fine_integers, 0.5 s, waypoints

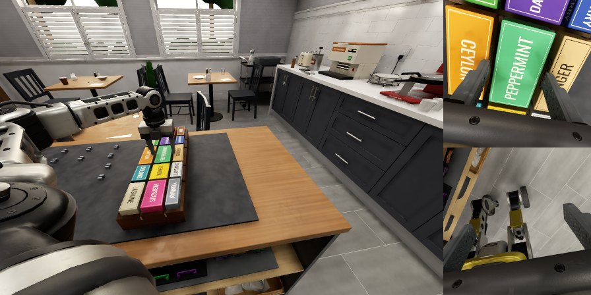R 291 -179 266, 0 0 -100, 0 -100 0, 110. L 383 524 101, 0 0 -100, 70 -71 0, 66. Base. Head 35 35. Camera 112 51 469, 66 47 -58, 58 -81 0
29080,-17880,26595,-31395,7,3,11000,38315,52369,10081,-29076,-11875,-34,6599,0,0,0,6181,6191

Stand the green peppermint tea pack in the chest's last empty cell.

29080,-17879,26594,-31395,7,4,11000,37357,50857,16106,-29086,-11871,-53,10999,1,-2,-1,6176,6192
